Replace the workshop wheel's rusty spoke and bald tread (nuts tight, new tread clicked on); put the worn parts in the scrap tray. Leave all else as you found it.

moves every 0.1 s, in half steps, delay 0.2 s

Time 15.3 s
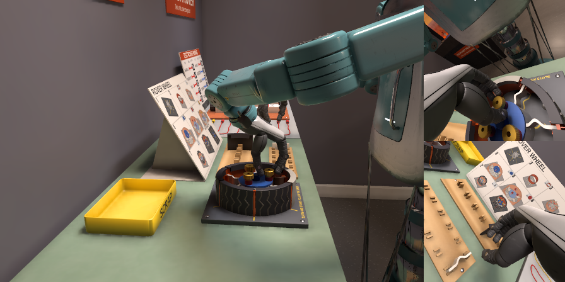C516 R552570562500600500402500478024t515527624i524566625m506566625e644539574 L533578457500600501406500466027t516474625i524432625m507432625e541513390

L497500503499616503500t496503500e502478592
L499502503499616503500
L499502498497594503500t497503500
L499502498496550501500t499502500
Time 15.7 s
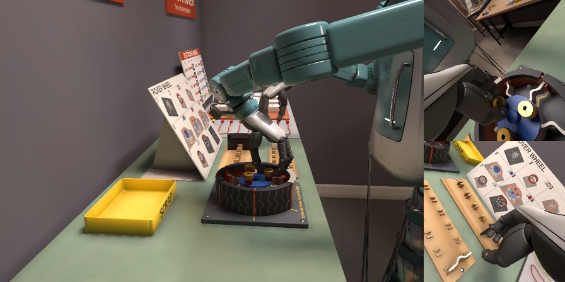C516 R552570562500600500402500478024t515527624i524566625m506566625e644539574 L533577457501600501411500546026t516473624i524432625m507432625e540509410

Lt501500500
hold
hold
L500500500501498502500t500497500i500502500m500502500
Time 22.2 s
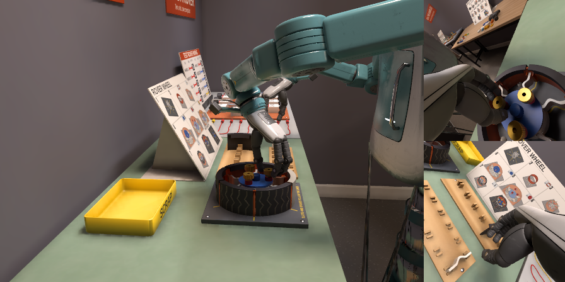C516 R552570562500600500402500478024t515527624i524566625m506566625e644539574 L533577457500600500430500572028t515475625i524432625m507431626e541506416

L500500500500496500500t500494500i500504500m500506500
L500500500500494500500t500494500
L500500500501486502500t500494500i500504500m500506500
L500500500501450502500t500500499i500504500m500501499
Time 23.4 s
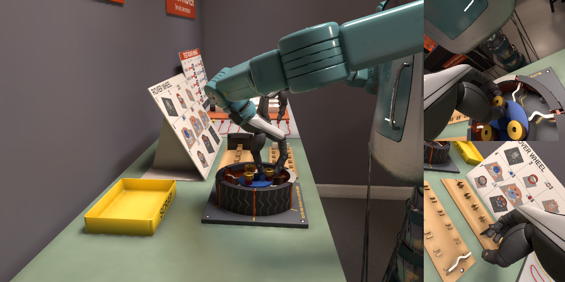C516 R552570562500600500402500478024t515527624i524566625m506566625e644539574 L532578457499600499411499454016t515468624i524437625m506437625e541510387

L500500500503396501500e521480420
L500500500503406501500
L500500500502420499500
L500500500502428499500e512492471
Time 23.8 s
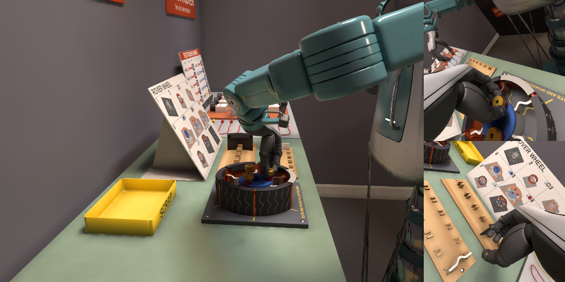C516 R552570562500600500402500478024t515527624i524566625m506566625e644539574 L533578457499600499460499408016t515468624i524437625m506437625e544508373

L502500499500428500500
L501500502500426500500
L501500502502424499500
L500500500500414500500
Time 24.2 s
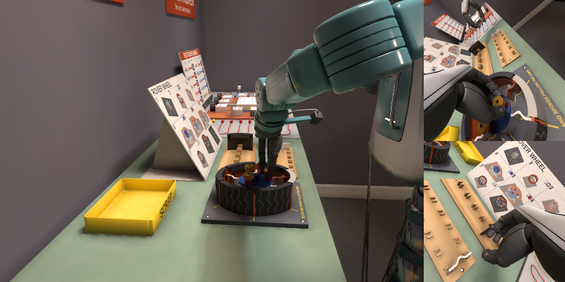C516 R552570562500600500402500478024t515527624i524566625m506566625e644539574 L533577457500600499515499401016t515468624i524437625m506437625e546506366

L498500501500400500500
L498500501501388502500
L498500501501384502500e501568575
L498500501500384500500
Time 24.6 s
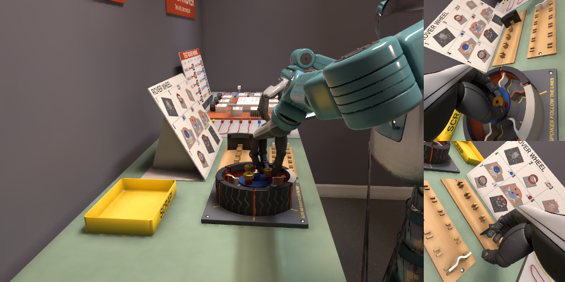C516 R552570562500600500402500478024t515527624i524566625m506566625e644539574 L533577457501600500576499435016t515469624i524437625m506437625e551522369

L496500501498386501500
L498498501496414501500t501479493m500509497
L500498500496458501500
hold
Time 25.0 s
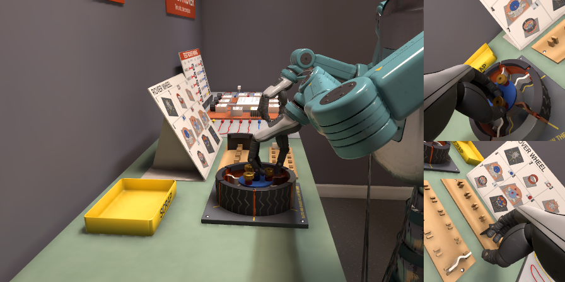C516 R552570562500600500402500478024t515527624i524566625m506566625e644539574 L533577457501600501599499510016t515469624i524438625m506438625e552534387

hold
hold
Lt502485496i499506498m500507497e494492500
L497500499500504500500t501496499i500502499m500502499
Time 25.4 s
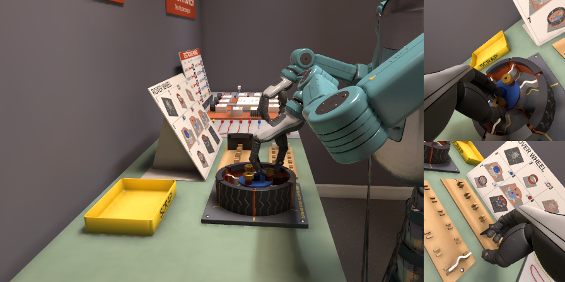C516 R552570562500600500402500478024t515527624i524566625m506566625e644539574 L533577457500600501598500520017t514469624i524438625m506437626e552535389

L497500499500506500500t500501500i500499500m500499500
L499500498500512500500t500501500i500498500m500498500
L500500500500548500500t500501500i500498500m500497500
L500500500499588498500t500501500i500497500m500497500
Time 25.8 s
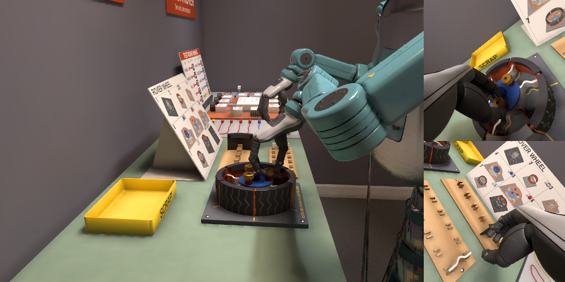C516 R552570562500600500402500478024t515527624i524566625m506566625e644539574 L533577457500600501599500517020t514472625i524437625m506437626e551533388

L499500498499610498500t500503499i500496500m500495500e495440405
L501500497500614500500t500503499m500497499
L502500499500614500500m500498500e498428427
L502500499501612497500t501501500
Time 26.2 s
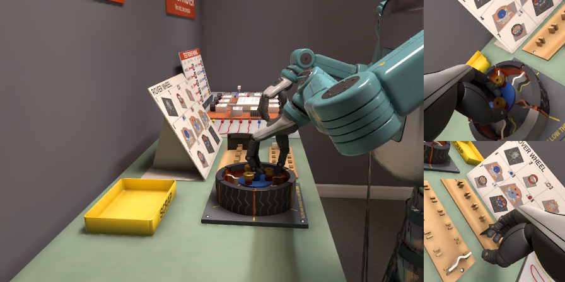C516 R552570562500600500402500478024t515527624i524566625m506566625e644539574 L533577457501600499594499466025t514473625i524434625m506433626e550526375

L500500500501598497500e481422479
L500500500502582499500
L498498501502572499500t500499500
L497498499501570497500
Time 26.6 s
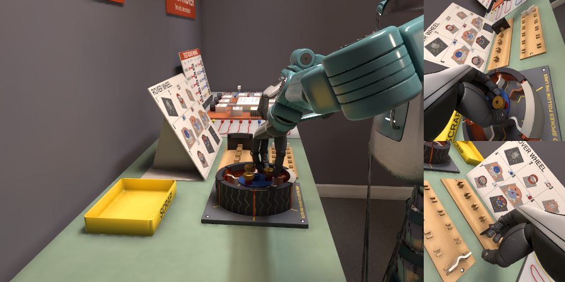C516 R552570562500600500402500478024t515527624i524566625m506566625e644539574 L533578457500600499543499410029t515476624i524432625m506431626e548511365

L496500499499568498500
L499500503500566500500e495522523
L501500502500574500500
L502500499499590498500
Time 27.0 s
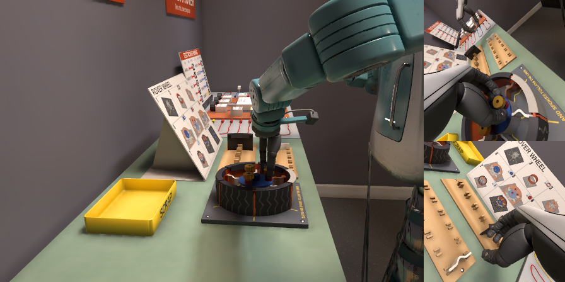C516 R552570562500600500402500478024t515527624i524566625m506566625e644539574 L532577457500600499493499400028t515475624i524432625m506431626e544502369

L501498502501604497500
L501500502502612499500
L501500502500614500500
L501500502498614501500e485496612
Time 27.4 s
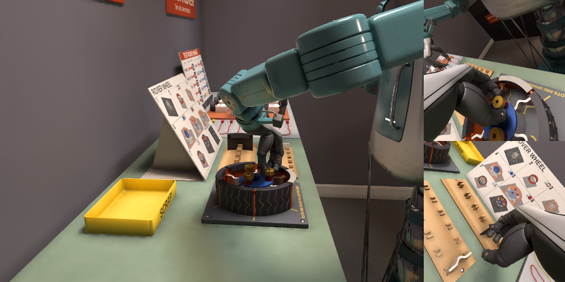C516 R552570562500600500402500478024t515527624i524566625m506566625e644539574 L533577457500600499436500423028t515475624i524432625m506431626e542509379

L501500502498614501500
L498500501499614503500e499480601
L499500498499614503500
L497500499497614503500e507476575
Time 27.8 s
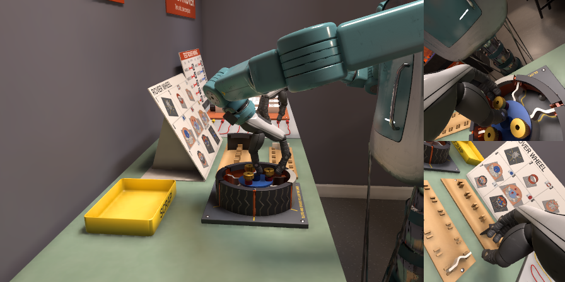C516 R552570562500600500402500478024t515527624i524566625m506566625e644539574 L533577457501600501400501505028t515475624i524432625m506431626e539509405

L500502500497596503500
L498500501499556503500
hold
hold
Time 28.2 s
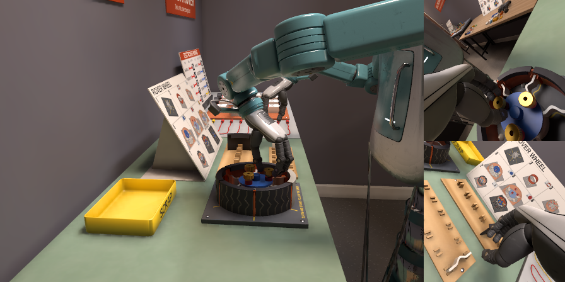C516 R552570562500600500402500478024t515527624i524566625m506566625e644539574 L533577457500600500429500570028t515475624i524432625m506431626e540506416

hold
L500500500498498501500m500503499
L500500500498496501500t500494500i500504500m500506499
L499500498500494500500t500491500
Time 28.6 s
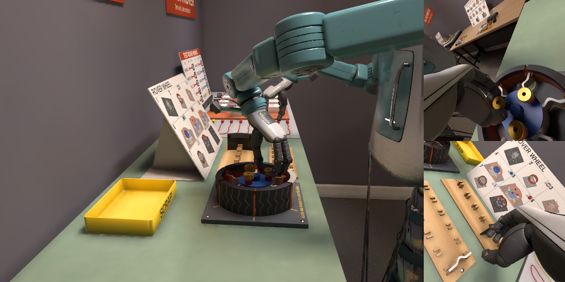C516 R552570562500600500402500478024t515527624i524566625m506566625e644539574 L533577457500600500431500572028t515475624i524432625m506431626e540505417

L500500500500488500500t500496500i500504500m500505500
L500500500500452500500t500502500i500504500m500499500
L500502500500412500500t501500500i500499500m500501500e495510453
L497502499500390500500t501491498i499502499m500503498
